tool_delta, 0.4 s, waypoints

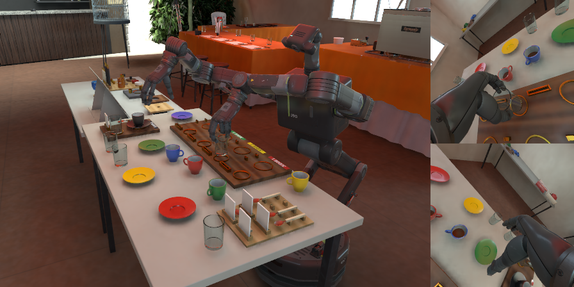R -219 396 1327, 0 100 0, -72 0 -70, 96, tips 15 -12 123, 21 106 124, 4 106 125, -13 107 122, -28 104 102. L 28 507 1209, 1 100 -1, 74 0 67, 49, tips 15 -13 125, 24 -76 126, 6 -77 125, -10 -42 56, -22 -42 50. Base. Camera 622, 1 40 91, 100 -1 0

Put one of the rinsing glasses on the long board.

R501499499500500500500 L501501511500500500485t501487498i500505500m500507498r500500500l501501500
